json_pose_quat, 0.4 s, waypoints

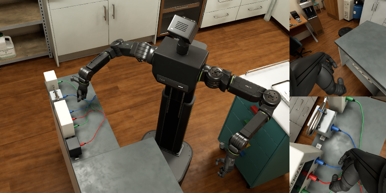R 326 -523 87, 76 29 -57, -41 -46 -78, 18, tips 13 18 90, 14 61 91, 5 36 63, -9 34 55, -18 33 50. L 440 399 202, -1 -52 -85, -77 -54 34, 18, tips 13 -18 90, 14 -61 92, 5 -36 62, -9 -34 55, -18 -33 50. Base. Camera 1400 335 1670, -62 -24 -74, -43 90 7
{"right": {"position": [0.326, -0.523, 0.087], "rotation": [0.339, -0.796, 0.392, -0.313], "gripper": 0.018, "thumb": [0.013, 0.018, 0.090], "index": [0.014, 0.061, 0.091], "middle": [0.005, 0.036, 0.063], "ring": [-0.009, 0.034, 0.055], "little": [-0.018, 0.033, 0.050]}, "left": {"position": [0.440, 0.399, 0.202], "rotation": [0.247, 0.871, -0.411, 0.108], "gripper": 0.018, "thumb": [0.013, -0.018, 0.090], "index": [0.014, -0.061, 0.092], "middle": [0.005, -0.036, 0.062], "ring": [-0.009, -0.034, 0.055], "little": [-0.018, -0.033, 0.050]}, "base": [0.000, 0.000, 0.000]}

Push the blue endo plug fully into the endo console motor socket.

{"right": {"position": [0.376, -0.490, 0.053], "rotation": [0.348, -0.767, 0.420, -0.339], "gripper": 0.019, "index": [0.014, 0.061, 0.092], "middle": [0.005, 0.036, 0.062], "little": [-0.018, 0.033, 0.049]}, "left": {"position": [0.441, 0.399, 0.202], "rotation": [0.248, 0.870, -0.411, 0.109], "thumb": [0.014, -0.018, 0.090], "index": [0.014, -0.061, 0.091], "middle": [0.005, -0.037, 0.062]}}
